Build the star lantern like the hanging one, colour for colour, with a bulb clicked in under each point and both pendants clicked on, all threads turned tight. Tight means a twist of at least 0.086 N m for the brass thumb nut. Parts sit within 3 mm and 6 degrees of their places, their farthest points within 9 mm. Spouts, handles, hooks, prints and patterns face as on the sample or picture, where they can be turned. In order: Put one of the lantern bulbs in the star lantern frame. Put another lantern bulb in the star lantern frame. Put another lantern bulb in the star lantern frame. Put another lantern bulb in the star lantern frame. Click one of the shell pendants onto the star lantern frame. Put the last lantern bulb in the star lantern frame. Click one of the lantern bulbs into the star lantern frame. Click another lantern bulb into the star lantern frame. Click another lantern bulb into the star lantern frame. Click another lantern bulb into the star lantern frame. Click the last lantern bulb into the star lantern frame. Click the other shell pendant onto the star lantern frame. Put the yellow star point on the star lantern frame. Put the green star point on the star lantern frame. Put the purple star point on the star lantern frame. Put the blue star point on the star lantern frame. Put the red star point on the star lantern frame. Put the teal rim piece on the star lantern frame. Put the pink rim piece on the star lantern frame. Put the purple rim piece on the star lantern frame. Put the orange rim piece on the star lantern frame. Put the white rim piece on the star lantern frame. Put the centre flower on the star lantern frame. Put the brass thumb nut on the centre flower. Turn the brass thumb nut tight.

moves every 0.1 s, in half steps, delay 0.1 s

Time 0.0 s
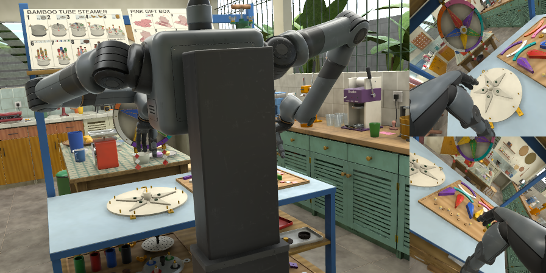C510 R563585627500600500464500593096t517487622i529606624m506607625r482607621e612475555 L441572607500600500536500407096t517513622i529394624m506393625r482393621e381508528

hold
L496500493
L489500482502504501500
L475500463504508501500
L460500440504510501500
R499498498 L447500419504514501500
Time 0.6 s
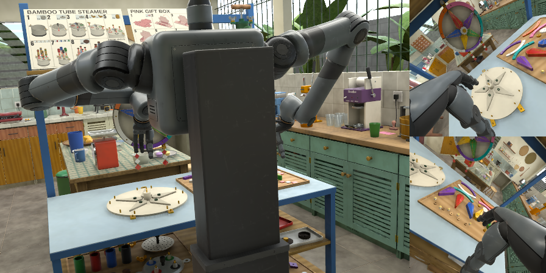C510 R563585628500600500464500593096t517487622i529606624m506607625r482607621e612475555 L437572602499600502532502405096t517513622i529394623m506393625r482393621e378506523

L439500411506516502500
L438500406506516502500
L440500407506516500500
L440500409506518500500
L438500408506518502500
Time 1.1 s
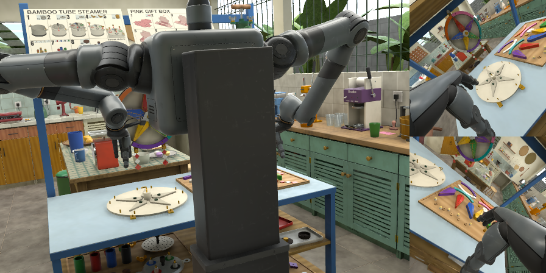C510 R563585627500600500464500593096t517487622i529606624m506607625r482607621e612475555 L421571577499600508517508402096t517513622i529394623m506393625r482393621e370491493

L438500406506516502500
L438502406506516500500
L438502408506516500500
L437500410506516500500
L439500411504516499500
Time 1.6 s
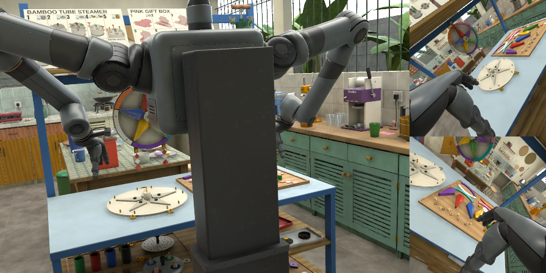C510 R563585627500600500464500593096t517487622i529606624m506607625r482607621e612475555 L404571552500599515501515401096t517513622i529394623m506393625r482393621e380466466

L441502411504516499500
L448502422504514499500
L457504433504512499500e527482481
L468504453502508499500
L479502473500506500500
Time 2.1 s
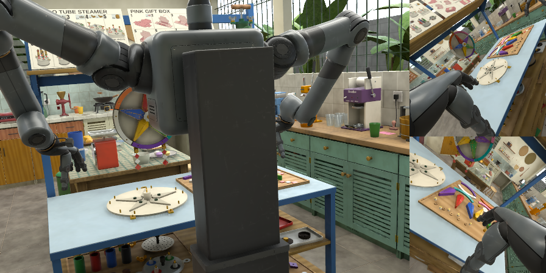C510 R563585627500600500464500593096t517487622i529606624m506607625r482607621e612475555 L390571531502598520488520403096t517513622i529394623m506393625r482393621e393457452

L491500487
L497500495500500500500
hold
hold
hold
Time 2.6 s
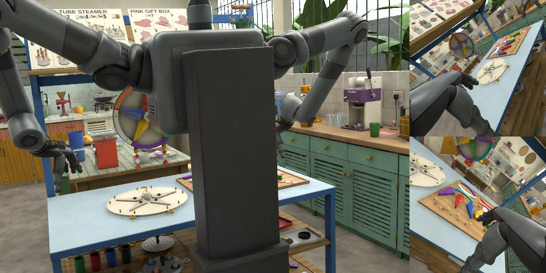C510 R563585627500600500464500593096t517487622i529606624m506607625r482607621e612475555 L389571528503598520487520403096t517513622i529394623m506393625r482393621e394456451

hold
Rr501490501 L499500502
Rr504458495
Rr505436468
Rr504447448
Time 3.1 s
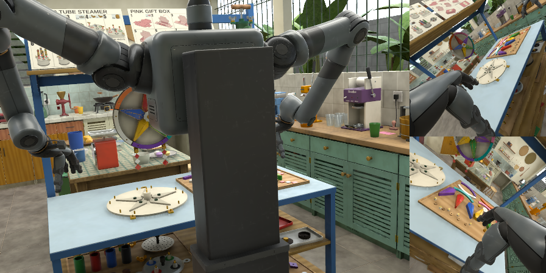C510 R563585627500600500464500593096t517487622i529606624m506607625r484580621e612475555 L389571529503598520487520403096t517513622i529394623m506393625r482393621e394456451

Rr501474453
hold
Rr500500492
Rr500500497
B500500502
B500500506
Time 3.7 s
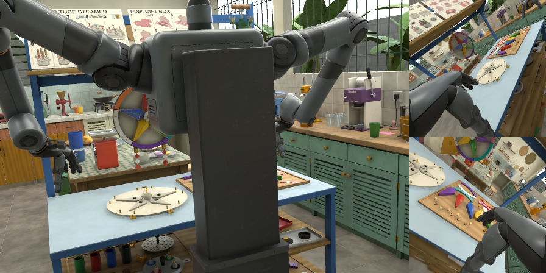C510 R563585627500600500464500593096t517487622i529606624m506607625r487540568e612475555 L389571529503598520487520403096t517513622i529394623m506393625r482393621e394456451

B500500512
B500500520
B500500526
R498500499 L499500498 B500500531
B500500536
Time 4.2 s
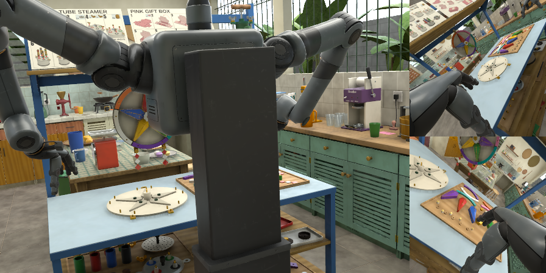C510 R556585630500600500459500591096t517487622i529606624m506607625r487540567e608475561 L387571522502598520492520402096t517513622i529394623m506393625r482393621e396456446

R498500499 B500500542
B500500547
B500500551
B500500556
R498498499 B500500561
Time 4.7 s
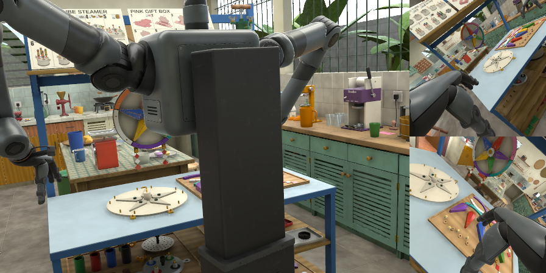C510 R532585637500600500445500583096t517487622i529606624m506607625r487540567e596475577 L383571503499598520508520402096t517513622i529394623m506393625r482393621e405456429

L501500498 B500500566
B500500569
R500500500 B500500573
B500500576
B500500579
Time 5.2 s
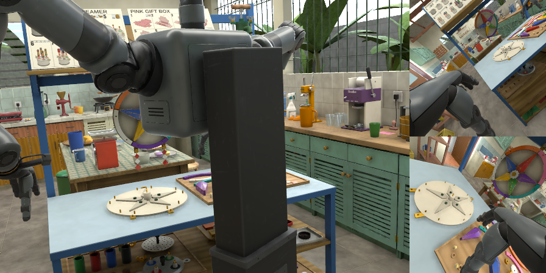C510 R494585640500600500426500567096t517487622i529606624m506607625r487540567e571475598 L384571473494598519532520407096t517513622i529394623m506393625r482393621e424456407

B500500581
B500500583
L501500498 B500500585
B500500586
B500500587
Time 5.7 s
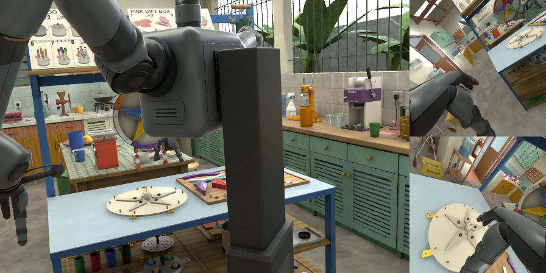C510 R450585631500600500409500542096t517487622i529606624m506607625r487540567e536475614 L395571439488598516558520421096t517513622i529394623m506393625r482393621e453456387

R498500499 B500500586
B500500586
L500500500 B500500585
B500500584
B500500583
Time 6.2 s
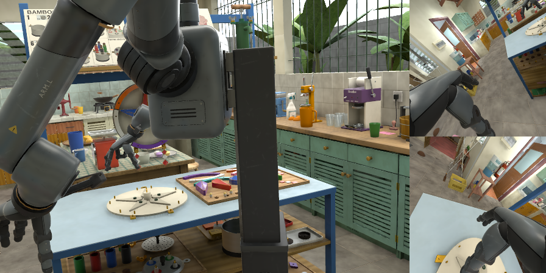C510 R408585607500600500401500510096t517487622i529606624m506607625r487540567e495476619 L417571407484598512580520444096t517513622i529394623m506393625r482393621e488456377

B500500581
B500500578
B500500575
R501500502 B500500572
B500500568
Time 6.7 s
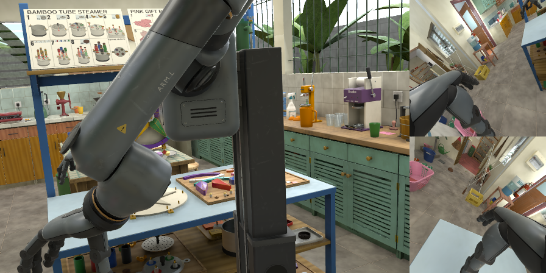C510 R377585574500600500402500480096t517487622i529606624m506607625r487540567e457476611 L446572386481598506593520470096t517513622i529394623m506393625r482393621e523456378

B500500563
B500500559
B500500555
B500500550
L498500501 B500500545
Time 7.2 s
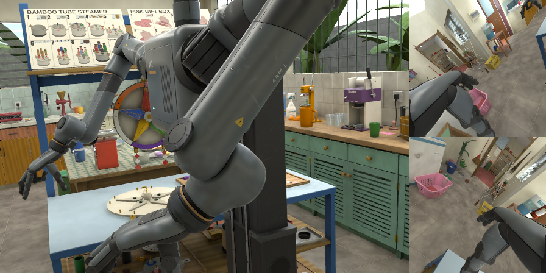C510 R361585542500600500409500458096t517487622i529606624m506607625r487540567e430475597 L472571376480598502598520493096t517513622i529394623m506393625r482393621e549456387

B500500539
R501500502 B500500534
B500500528
B500500522
B500500516
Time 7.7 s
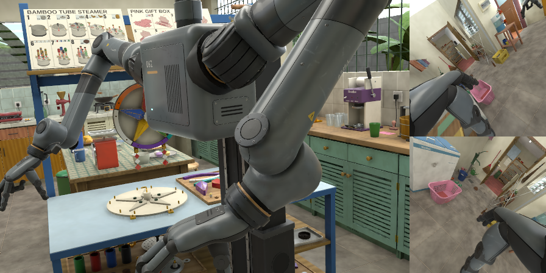C510 R356585522500600500416500445096t517487622i529606623m506607625r487540567e416475585 L489572373480598499598520507096t517513622i529394623m506393625r482393621e563456394

R499500502 B500500510
L498500499
B496500501
R500500500 B488500500
B478500499
